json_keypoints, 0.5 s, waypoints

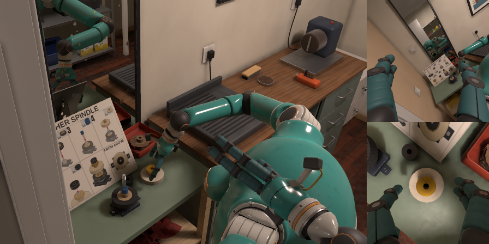R 482 -171 59, 34 16 -93, 45 -89 1, 105, tips 0 -62 146, 12 60 146, -12 61 146. L 51 248 616, 86 -51 -1, -41 -68 -61, 126, tips 0 75 145, 12 -74 147, -12 -74 147. Base. Camera -81 789 1085, 34 -73 -59, -88 -46 6
{"right": {"points": [440.9, -190.1, 170.3, 453.8, -114.5, 58.7, 510.0, -226.5, 59.8], "thumb": [0.0, -61.8, 145.6], "index": [11.5, 60.0, 146.3], "middle": [-11.5, 61.2, 146.5]}, "left": {"points": [-52.2, 308.9, 616.7, 21.5, 198.4, 571.1, 80.9, 297.9, 660.1], "thumb": [0.0, 75.1, 145.5], "index": [11.5, -74.1, 146.5], "middle": [-11.5, -74.1, 146.5]}, "base": [0.0, 0.0, 0.000]}

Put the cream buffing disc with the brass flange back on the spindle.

{"right": {"points": [441.3, -188.1, 131.5, 457.4, -119.4, 19.6, 508.0, -218.8, 21.4], "thumb": [0.0, -57.9, 145.7], "index": [11.5, 49.1, 146.3], "middle": [-11.5, 52.3, 146.5]}, "left": {"points": [-52.2, 309.0, 616.7, 21.5, 198.4, 571.1, 81.0, 297.9, 660.0]}, "base": [-0.2, 0.1, 0.000]}
